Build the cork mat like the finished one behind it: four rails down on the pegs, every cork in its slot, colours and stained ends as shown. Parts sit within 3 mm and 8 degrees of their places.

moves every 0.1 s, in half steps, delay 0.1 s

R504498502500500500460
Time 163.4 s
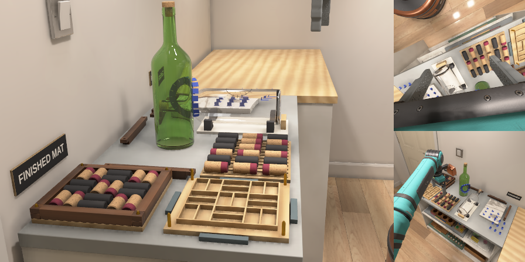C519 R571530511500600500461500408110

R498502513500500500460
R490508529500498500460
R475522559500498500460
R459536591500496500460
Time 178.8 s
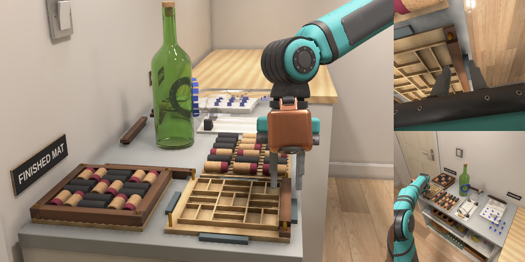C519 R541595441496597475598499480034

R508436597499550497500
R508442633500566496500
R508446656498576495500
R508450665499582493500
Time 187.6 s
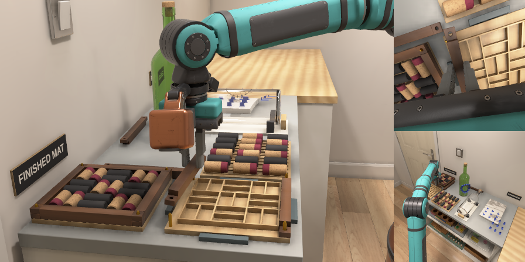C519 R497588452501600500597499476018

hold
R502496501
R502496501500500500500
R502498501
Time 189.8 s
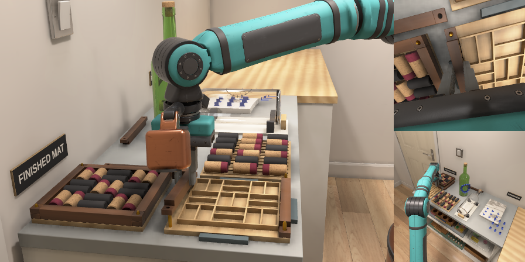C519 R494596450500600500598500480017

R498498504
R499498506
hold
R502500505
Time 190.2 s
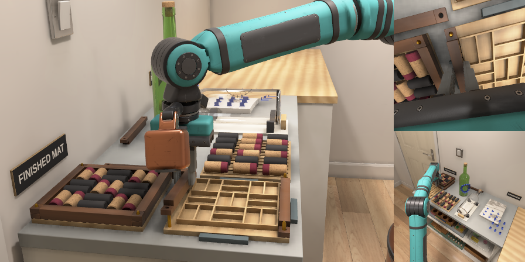C519 R493596450500600499598500481017

R503504504
R504508502
R504512502
R503514499
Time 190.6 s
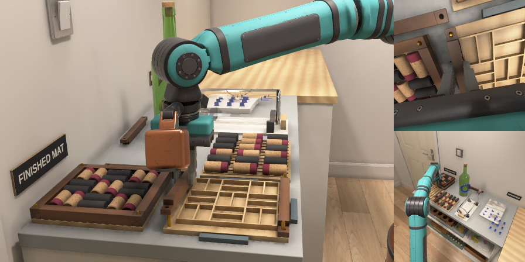C519 R493596450500600499598500480017

R503516499
R504516497
R505514498
R505512498
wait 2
R504504500
R502496501
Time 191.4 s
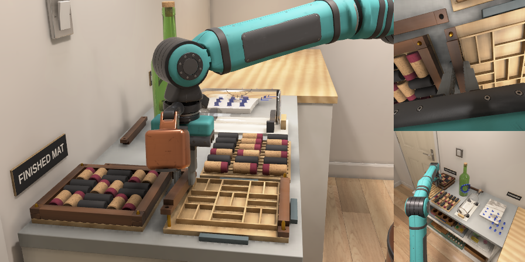C519 R493596450499600499598501480017

R502496501501498498500
R504494502501496498500
hold
hold
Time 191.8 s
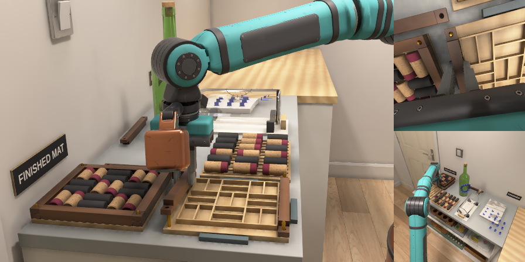C519 R493596450500600500598500481017

hold
hold
R503490499504498500500
R503484499506500501500
R503478499512500499500
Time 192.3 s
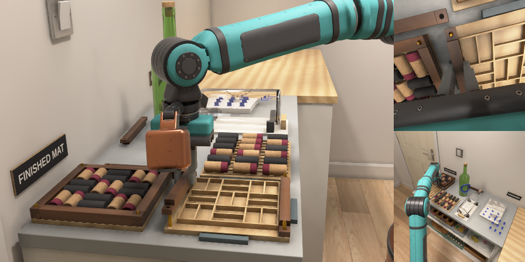C519 R494595450501600500598499482017

R502474501513502497500
R502474501514500498500
R502474501514500498500
R504480502
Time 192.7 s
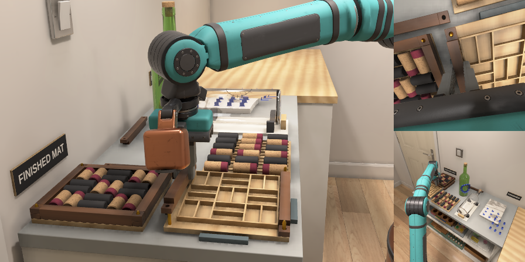C519 R494592450502600508598500481017

R504484502507498499500
R504490502
hold
hold
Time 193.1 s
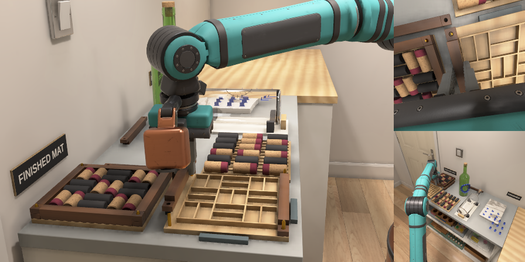C519 R494590450502599512598500482017

hold
R502498501503500499500
R502500501
R502504501505500498500
R502506501505500498500
R501510503
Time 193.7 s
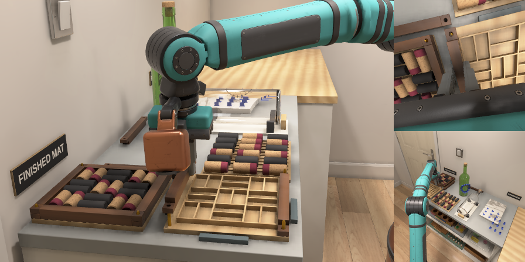C519 R494590450503599513598500482017

R501514503504500500500
R501516503
R501516503
R500510500
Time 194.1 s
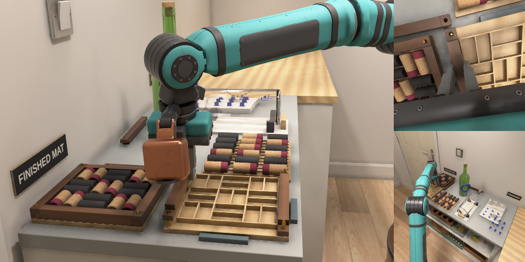C519 R494593450503599516598499482017

R501504498
R503500495
hold
R504498496
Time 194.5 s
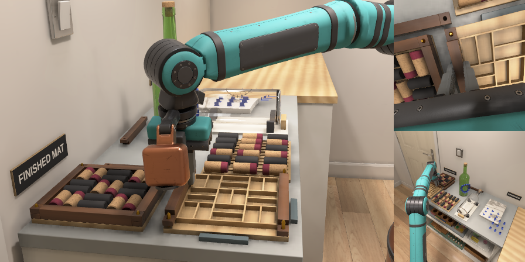C519 R493595450503599516598500482017

hold
hold
hold
R502502501497500501500
R500506500495500502500
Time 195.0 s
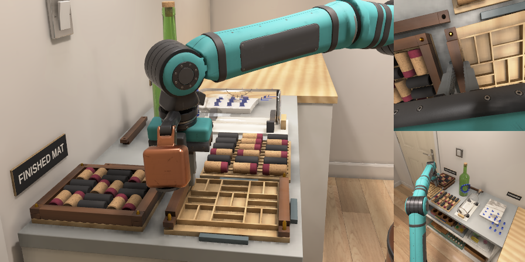C519 R494595450503599517598500482017

R499510502493500501500
R501510503493500501500
R501510503
R504506502497500501500
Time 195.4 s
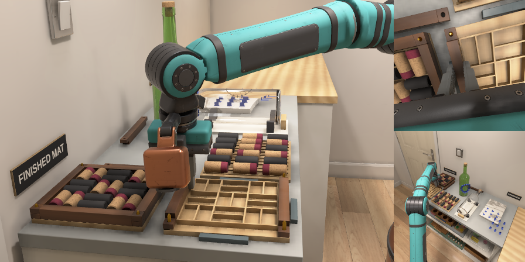C519 R493597450503599513598500483017

R504500502
R504498502
R504496502
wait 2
R502498501500500500517
hold
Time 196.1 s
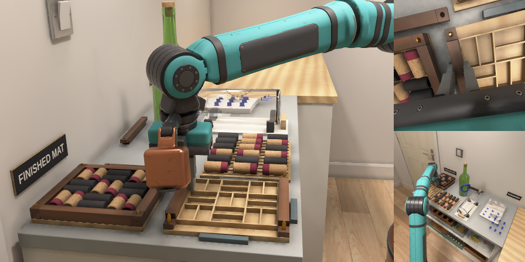C519 R493598450503599512598500483017

hold
hold
hold
hold
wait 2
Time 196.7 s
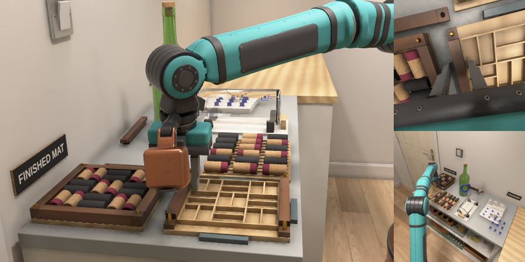C519 R493598450503599512598499483034

R503492499
R503482499
R505460507
R510436521499500502500
R518418549498498504500
R529408581496498503500
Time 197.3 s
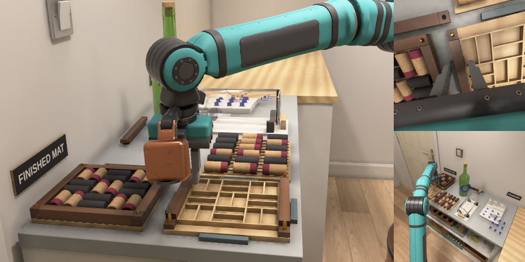C519 R494593451503599512598500483034

R541404612496498503500
R548402633494496504500
R551404641496496504500
R549404645494496504500
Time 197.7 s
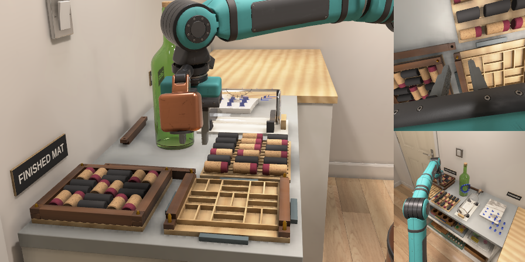C519 R499578467501600510599501484034

R546406646496498504500
R545406645494498504500
R542406646494498504500
R537406647494498504500
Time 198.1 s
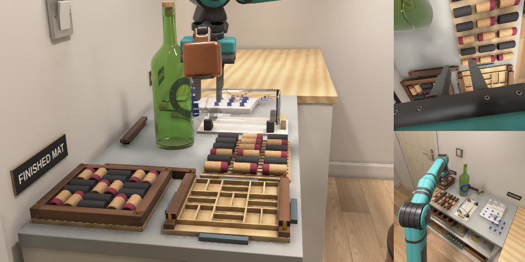C519 R506564488498600506599503486034

R530408651493498505500
R525410653493498505500
R518410654491500505500
R506414655492502503500
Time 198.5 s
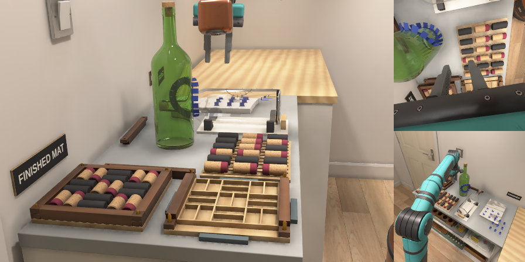C519 R512548514495600502599505487034

R494420657492504503500
R479428659492506503500
R464438659491508500500
R447450657491512500500
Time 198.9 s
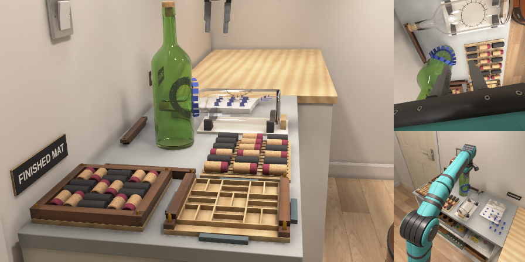C519 R513534540493600496599506486034

R427470649492518498500
R409490638492522498500
R393518617495524497500
R381546593496524498500
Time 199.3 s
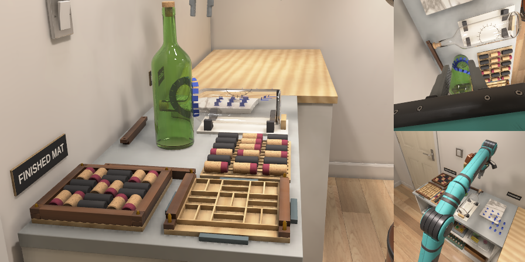C519 R504526566493599491597505478034

R379574556501524498500
R383598516503520499500
R395616477507512499500
R408628448509504500500
